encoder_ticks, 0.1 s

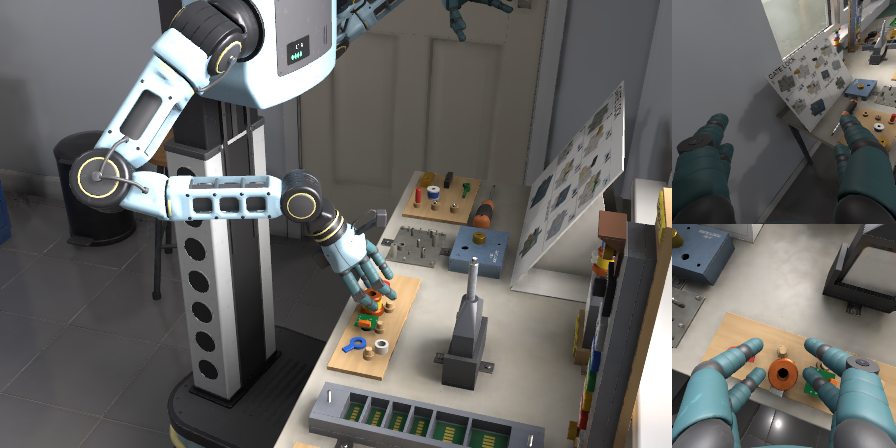R joints -28 46 -6 131 -145 54 -88, 382 -221 56, 50 29 -82, 51 -86 0, 42, tips 19 -29 131, 19 29 131, -19 29 131, -19 -29 131. L joints -35 25 81 116 112 -88 15, 285 498 323, 84 -40 -36, -52 -78 -35, 112, tips 19 66 131, 19 -66 131, -19 -66 131, -19 66 131. Torso joints 705. Base. Camera 854 -1223 834, -42 75 -51, 88 48 0
1728,2576,1977,3535,393,2662,1043,42,19,-29,131,19,29,131,-19,29,131,-19,-29,131,1646,2335,2973,3373,3323,1043,2221,112,19,66,131,19,-66,131,-19,-66,131,-19,66,131,705,0,0,2048

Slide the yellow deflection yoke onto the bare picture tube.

1731,2573,1972,3529,390,2660,1041,42,19,-29,131,19,29,131,-19,30,132,-19,-29,131,1646,2335,2973,3373,3323,1043,2221,112,19,66,131,19,-66,131,-19,-66,131,-19,66,131,705,0,0,2048
